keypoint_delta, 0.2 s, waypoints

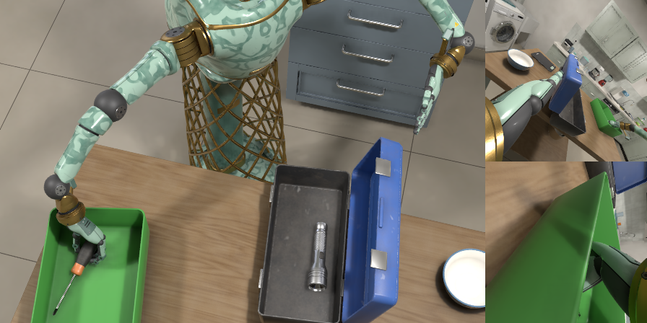R -381 1653 708, -29 91 -31, 91 16 -39, 31, tips 13 16 104, 17 59 105, 2 59 106. L 342 1433 998, -98 8 -19, -20 -25 95, 24, tips 47 -87 63, 22 -119 84, 3 -129 86. Camera 1676, -1 87 50, 100 1 0

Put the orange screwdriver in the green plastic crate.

R500499500492499505509502497t500494500i500508500m500508500 L500500500499499505501501497t499500500i500498497m500500499
